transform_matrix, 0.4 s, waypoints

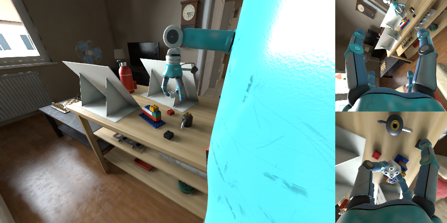R 348 -509 154, 0 1 -100, 52 85 1, 25, tips 0 -18 122, 76 0 122, 0 20 123, -75 0 122. L 421 310 406, 13 -96 -26, -96 -7 -26, 126, tips 0 73 123, 73 0 123, 0 -73 123, -73 0 123. Base. Head -60 30. Camera 122 -78 340, 44 -75 -50, -86 -51 0
right matrix: -0.852 0.524 0.001 0.348 0.524 0.852 0.008 -0.509 0.004 0.007 -1.000 0.154; gripper: 0.025; thumb: 0.000 -0.018 0.122; index: 0.076 0.000 0.122; middle: 0.000 0.020 0.123; ring: -0.075 0.000 0.122
left matrix: -0.227 -0.964 0.135 0.421 -0.283 -0.067 -0.957 0.310 0.932 -0.256 -0.258 0.406; gripper: 0.126; thumb: 0.000 0.073 0.123; index: 0.073 0.000 0.123; middle: 0.000 -0.073 0.123; ring: -0.073 0.000 0.123
base: 0.000 0.000 0.000
head: -1.041 0.528

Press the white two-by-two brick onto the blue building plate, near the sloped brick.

right matrix: -0.929 0.369 0.008 0.440 0.369 0.929 0.013 -0.477 -0.003 0.015 -1.000 0.141; gripper: 0.010; thumb: 0.000 0.006 0.107; index: 0.075 0.000 0.122; middle: 0.000 -0.017 0.096
left matrix: -0.228 -0.964 0.133 0.421 -0.282 -0.066 -0.957 0.310 0.932 -0.256 -0.257 0.407
head: -1.040 0.528
